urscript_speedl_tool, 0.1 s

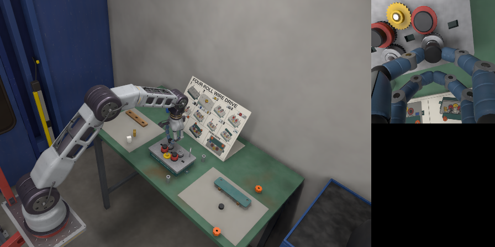R 31 1054 1102, 0 100 1, -51 -1 86, 18, tips 18 -17 146, 18 17 146, -18 5 143, -18 -5 143. Base. Camera 1156, 6 65 76, 100 -9 0

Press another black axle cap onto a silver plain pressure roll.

speedl(in_tool([0.006, 0.000, 0.024, 0.00, 0.00, 0.00]), a=5)
rq_move(250)
set_thumb([0.000, 0.000, 0.000])
set_index([0.000, -0.012, -0.002])
set_middle([0.000, 0.000, 0.000])
set_ring([0.000, 0.000, 0.000])
set_base([0.000, 0.000, 0.00])
